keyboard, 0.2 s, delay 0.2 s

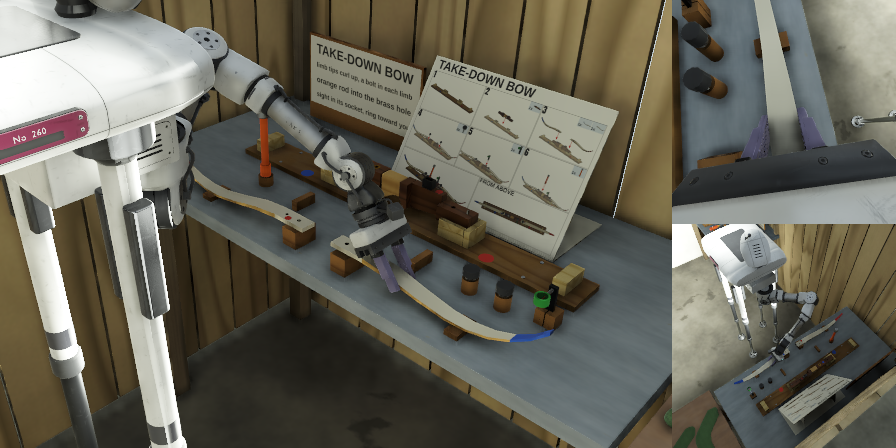R 133 842 1162, 41 82 -40, -69 0 -72, 37. Base. Camera 1682, 1 53 85, 100 -1 0

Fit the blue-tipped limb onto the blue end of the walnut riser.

> a10 r38 w16 q6 x10
